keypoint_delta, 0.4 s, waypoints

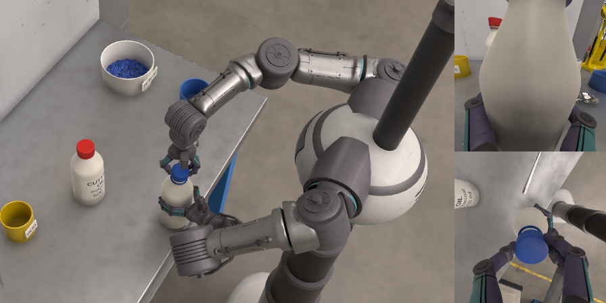R 46 1141 763, 0 100 0, 99 0 16, 28, tips 0 -19 95, 8 19 96, -8 21 96. L 39 1243 771, -76 7 65, 65 0 76, 55, tips 0 32 95, 8 -34 96, -8 -34 97. Camera 1335, 11 81 58, 99 -13 0

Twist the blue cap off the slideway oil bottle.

R499493499519500492483500508t500536474i500470485m500468484 L500503499490501489510501512t500460484i500537489m500537490
